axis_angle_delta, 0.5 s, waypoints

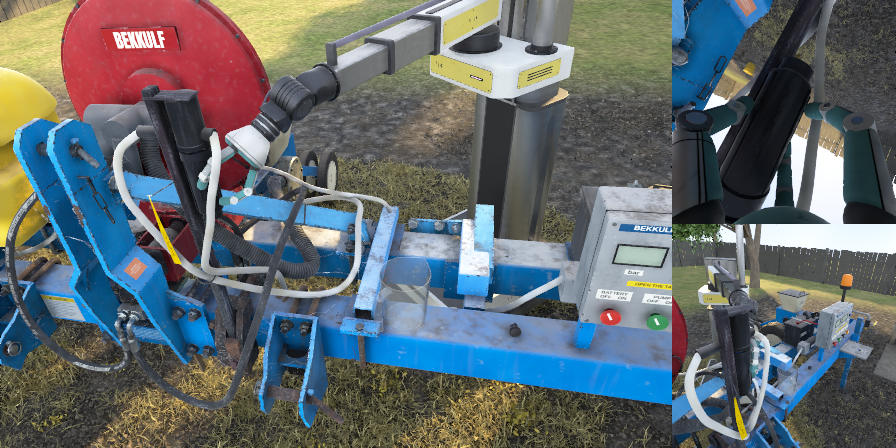R 1000 248 412, 85 2 -53, -3 100 0, 62, tips 0 -46 146, 29 19 146, -31 19 146. Camera 1194 1147 925, -38 -72 -58, -85 52 -9

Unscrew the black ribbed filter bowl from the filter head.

position: 0.8 0.5 -0.1; rotation: 0.01 -0.01 -1.00 32.3; gripper: 4.6; thumb: 0.0 1.6 -0.3; index: -0.9 -1.2 -0.4; middle: 1.2 -1.0 -0.4
